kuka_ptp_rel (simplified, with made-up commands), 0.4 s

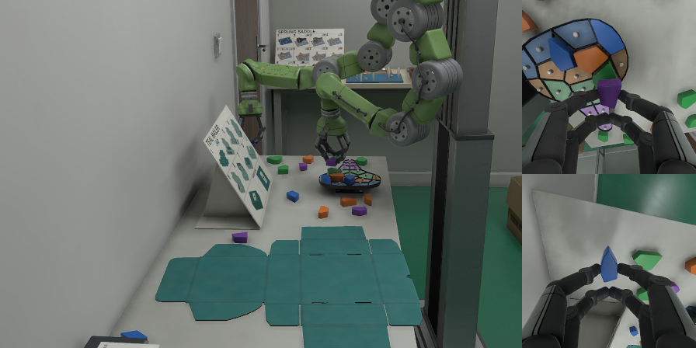R joints 21 17 40 38 148 125 -69, 556 -329 87, -2 23 -97, -99 -11 0, 19, tips 18 -17 146, 18 18 146, -18 6 142, -18 -6 142. L joints -46 -27 44 94 142 135 -26, 273 -74 103, -9 -21 -97, 91 -42 1, 23, tips 18 19 146, 18 -21 146, -18 -6 142, -18 6 142. Torso joints 763. Base. Camera 440 1956 769, 4 -94 -34, -100 -3 -3

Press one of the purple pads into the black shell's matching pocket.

R: GRIP(4.2)
L: PTP_REL {A1 -12.29, A2 6.14, A3 -6.20, A4 -0.20, A5 1.83, A6 -7.48, A7 25.14}
L: GRIP(8.7)
